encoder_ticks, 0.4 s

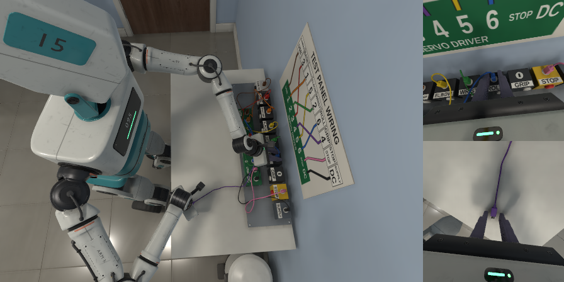R joints 62 51 -89 124 -116 83 32, 334 -191 15, 0 0 -100, 66 -75 0, 33. L joints 85 8 -113 67 -136 61 95, 697 82 87, 69 16 -70, 22 -98 0, 24. Torso joints 335. Base. Camera 446 -267 1069, -5 35 -93, 99 16 1
2750,2632,1039,3456,723,2990,2415,33,3017,2140,767,2808,506,2741,3129,24,335,0,0,2048

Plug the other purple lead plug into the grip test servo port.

2749,2632,1039,3456,723,2990,2415,0,3017,2141,767,2808,507,2742,3128,24,335,0,0,2048
